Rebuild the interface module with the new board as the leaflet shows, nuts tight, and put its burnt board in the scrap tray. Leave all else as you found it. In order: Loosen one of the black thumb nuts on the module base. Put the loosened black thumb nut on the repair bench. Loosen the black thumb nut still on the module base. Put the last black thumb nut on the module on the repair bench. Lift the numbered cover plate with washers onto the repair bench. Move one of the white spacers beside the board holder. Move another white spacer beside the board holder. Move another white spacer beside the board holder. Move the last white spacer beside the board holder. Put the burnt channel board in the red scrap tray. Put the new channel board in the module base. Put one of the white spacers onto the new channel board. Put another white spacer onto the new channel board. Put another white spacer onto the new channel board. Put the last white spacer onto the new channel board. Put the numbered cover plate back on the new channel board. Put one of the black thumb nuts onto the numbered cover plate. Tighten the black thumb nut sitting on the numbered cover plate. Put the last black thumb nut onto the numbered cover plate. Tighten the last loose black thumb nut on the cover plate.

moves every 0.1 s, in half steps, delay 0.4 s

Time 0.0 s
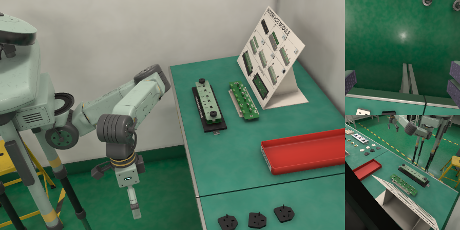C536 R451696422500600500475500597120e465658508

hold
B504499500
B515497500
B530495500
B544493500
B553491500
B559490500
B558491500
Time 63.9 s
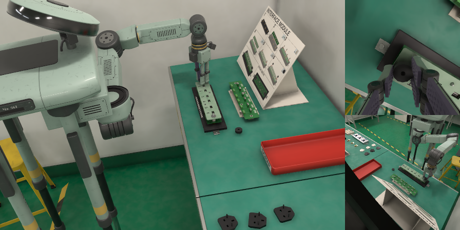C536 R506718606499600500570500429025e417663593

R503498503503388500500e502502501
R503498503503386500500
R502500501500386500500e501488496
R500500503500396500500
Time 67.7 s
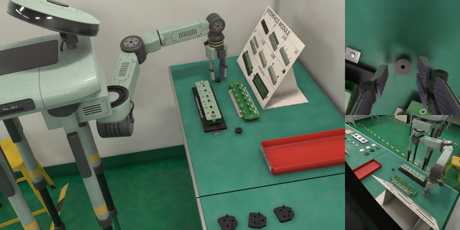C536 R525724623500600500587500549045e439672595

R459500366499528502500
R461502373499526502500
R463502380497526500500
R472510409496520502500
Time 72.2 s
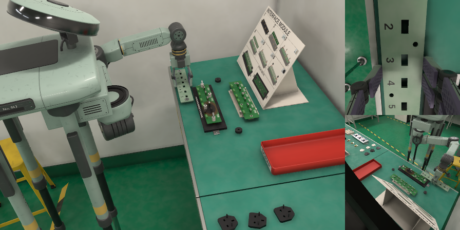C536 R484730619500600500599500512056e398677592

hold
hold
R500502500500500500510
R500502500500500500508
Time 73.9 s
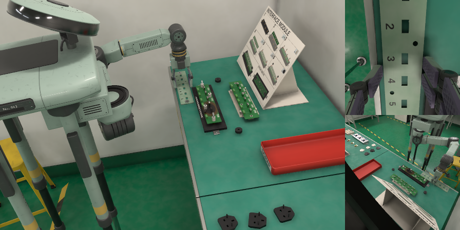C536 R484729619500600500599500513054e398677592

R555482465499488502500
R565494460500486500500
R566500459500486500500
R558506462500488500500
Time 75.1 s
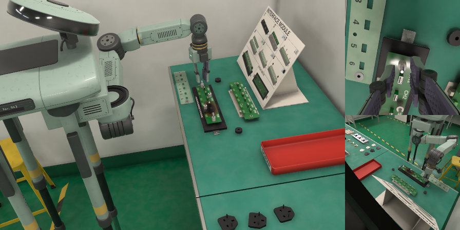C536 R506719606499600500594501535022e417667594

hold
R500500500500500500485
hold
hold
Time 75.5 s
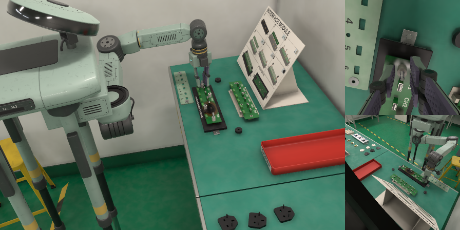C536 R506723606500600500593500535022e416669595

hold
hold
hold
hold
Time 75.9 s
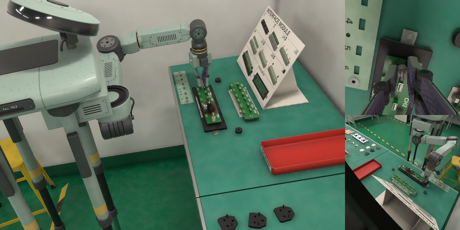C536 R506723606500600500593500535012e416669595

hold
R500492500
R502478501
R502460501e505488497
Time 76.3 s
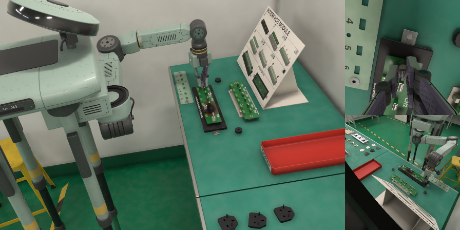C536 R506723606500600500593500535011e416669595

R503446500e509482495
R513448500
R534460503
R559482505
R581504506
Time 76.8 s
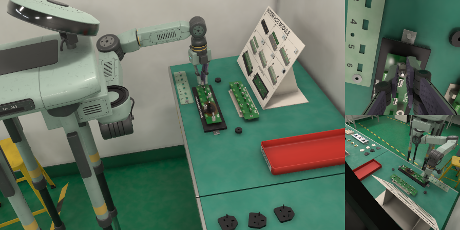C536 R506718606500600500593500536011e417668594

R580530504
R557564504
R531578503
R512574502
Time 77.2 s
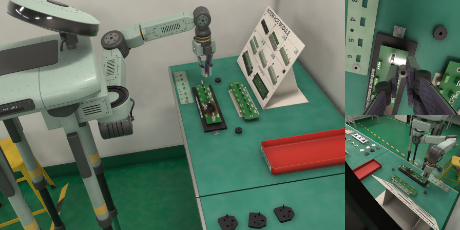C536 R513710606500600499594500535011e424664594

R502554501
R498536499
R500520500
hold
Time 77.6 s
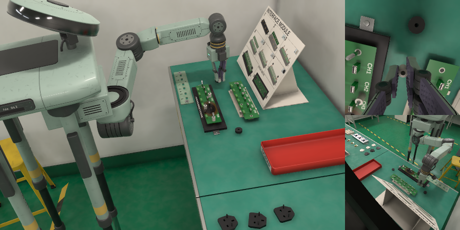C536 R526721607500600500594500535011e437669595

hold
hold
R498500499500500500511
hold
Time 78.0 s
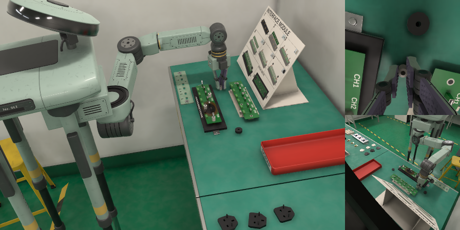C536 R526729607500600500594500535011e436673596

R500500500
hold
hold
hold
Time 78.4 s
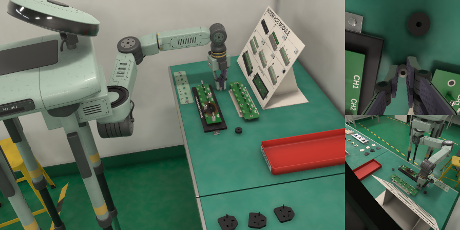C536 R526730607500600500593500535013e436673596

R500494500
R500484500
R496462492500506500500
R487436478500514500500
R470432451500520500500
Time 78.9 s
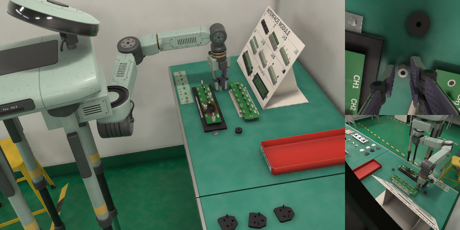C536 R526730607500600500593500535022e436673596

R452456418500524500500e453480497
R445486407499524502500
R451510422499522502500
R468526447499514502500
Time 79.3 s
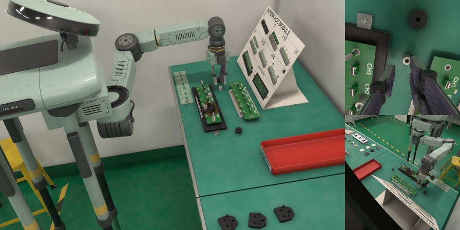C536 R524720604501600500596499529022e435669595

R485536477499506502500
R497532495
R500518500
hold
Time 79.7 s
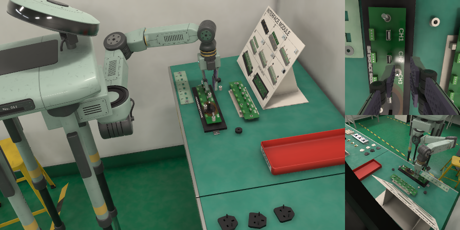C536 R514718587501600501599499513022e425666595

hold
R500500500500500500486
hold
hold
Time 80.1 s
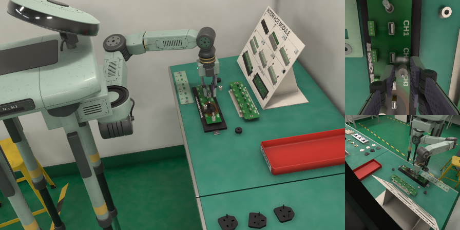C536 R513723585500600500599500512022e423669595

hold
hold
hold
hold
R500500500500500500490
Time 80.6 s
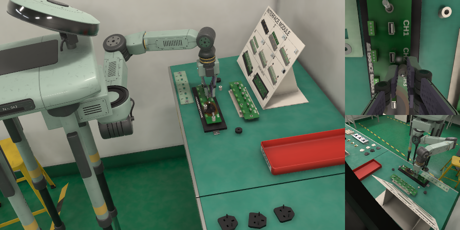C536 R513723585500600500599500512012e423669595

R500498500
R500490500
R500478500
R500462500
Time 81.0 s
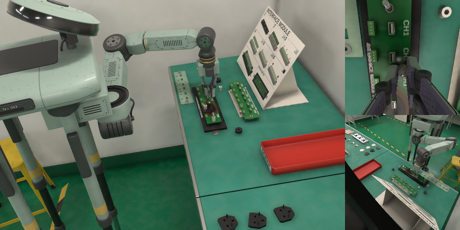C536 R513723585500600500599500512012e423669595

R503454500
R519460503
R537474505
R557494506
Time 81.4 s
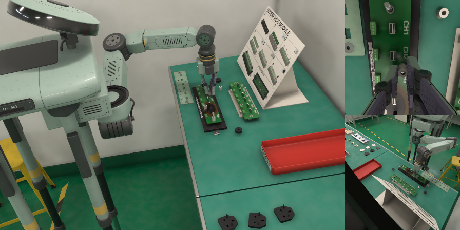C536 R513719585500600500599500512011e423668595

R566514506
R553542505
R533566504
R514568502
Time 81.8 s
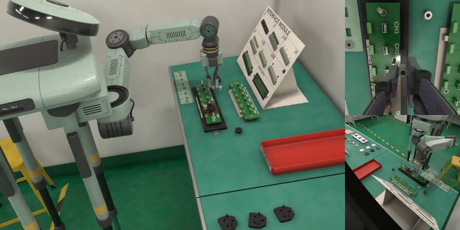C536 R518712586500600500599500512011e428664594

R506558500
R500538500
R499524502
R500512500
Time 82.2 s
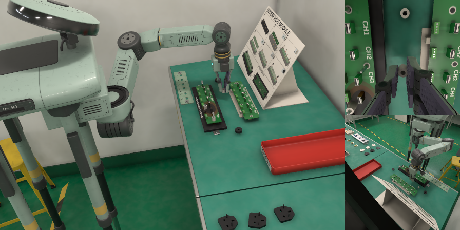C536 R528722587499600500599501512011e438667594

hold
hold
R500502500500500500511
hold
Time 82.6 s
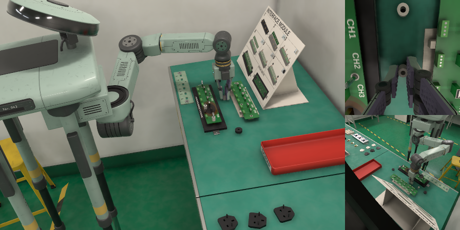C536 R528730587500600500599500512011e438671595

hold
hold
R500496500
R500488500
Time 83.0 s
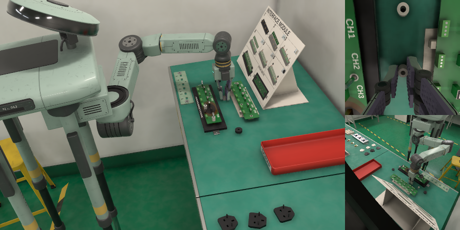C536 R528730587500600500599500512015e438671595

R500474497e501496498
R496452486500504500500
R489434470500510500500
R478438439500514500500
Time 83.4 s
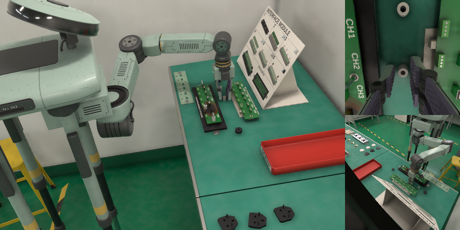C536 R528729587500600500599500512022e438671595

R468452410499516502500
R464474397499514502500
R461490391499514502500
R461498391499516502500
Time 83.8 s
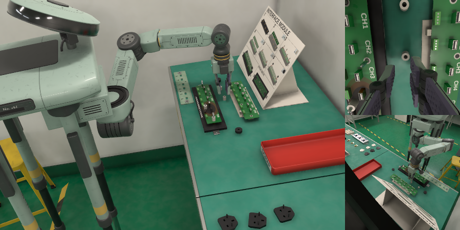C536 R527718582500600500600500507022e438668594

R464502397499516502500
R471510416499512502500
R479520441497508500500
R490532468497504500500e508518506
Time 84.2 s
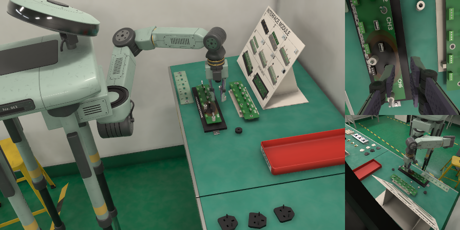C536 R519713560500600501600500496022e435662593

R496538489
R501532498
R500522500
hold
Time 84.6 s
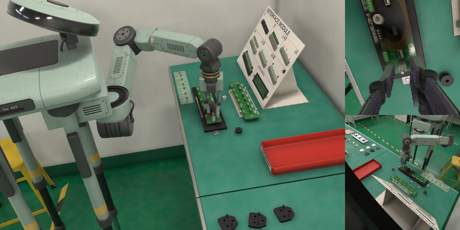C536 R513716544500600500599500488022e437660592

R500504500
hold
R500500500
R500500500500500500485
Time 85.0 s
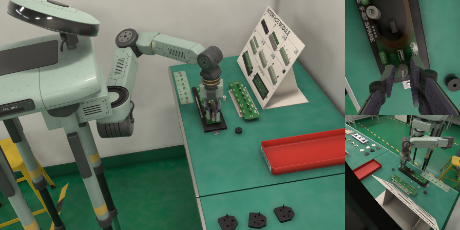C536 R513722544500600500599500488022e438663593

hold
hold
hold
hold
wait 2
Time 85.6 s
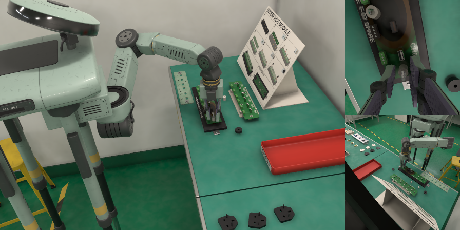C536 R513723544500600500599500488018e438664593

hold
R500498500
R500486500
R500470500
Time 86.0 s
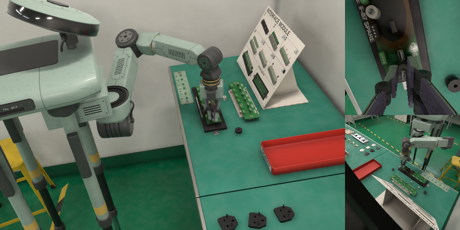C536 R513723544500600500599500488011e438664593

R499454502
R504446501
R523452504
R545470506
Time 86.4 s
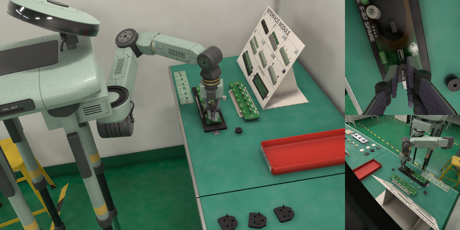C536 R513721544500600500599500488011e438663593

R569496511
R583516513
R570548510e558526496
R545574506e536540507
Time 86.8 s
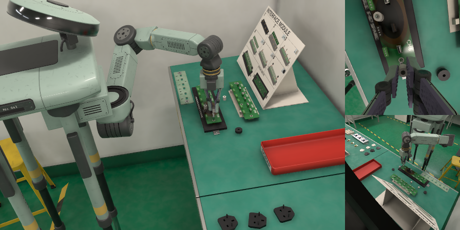C536 R515711544500600500599500488011e438659591

R520576504
R507564501
R501544498
R498530499
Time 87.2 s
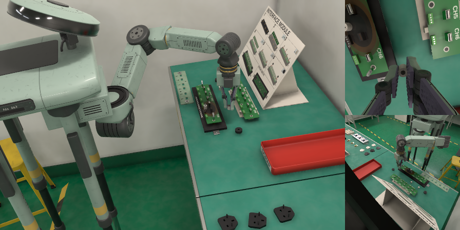C536 R530714546499600500599501488011e451660589

hold
R499504502
hold
hold
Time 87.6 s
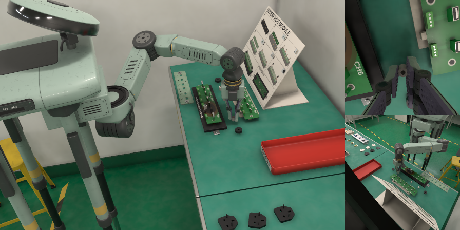C536 R533728547500600500599500488011e454667590

R500500500500500500511
hold
hold
hold
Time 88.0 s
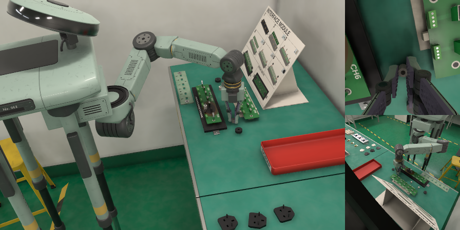C536 R533730547500600500599500488011e454667591

R500498500
R500490500
R500478500500508500500
R496464502500546500500
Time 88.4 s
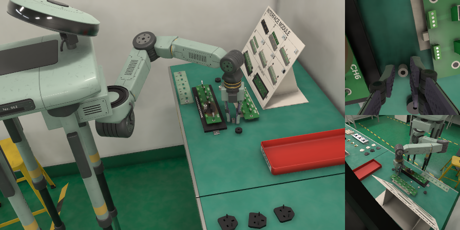C536 R533730547500600500599500488022e454667591

R491456505500586500500
R481458513500604500500
R475464518500608500500
R467474524500612500500e473532517
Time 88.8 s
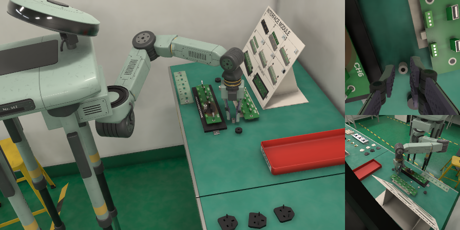C536 R533726547500600500598500481022e454667591

R461482527500616500500e464520514
R460490529502612501500e457504511
R458494528502612501500e451494509
R458498528500614500500e452500507
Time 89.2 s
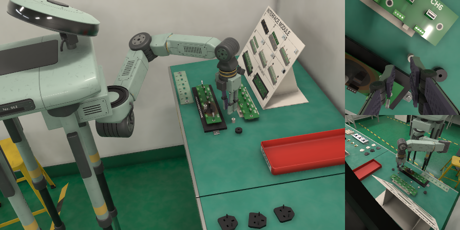C536 R528718550500600500557500418022e450669592

R460500529500612500500e448500506
R459500531502612501500e451504506
R457502529502612501500e449496502
R461510527499610502500e455510504
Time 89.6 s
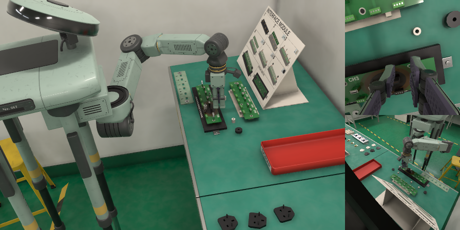C536 R519716556500600500477500403022e441671595

R468520523499604502500e457502501
R481530513500566500500e472502500
R492532504502524501500e489504501
R500522500e499504502
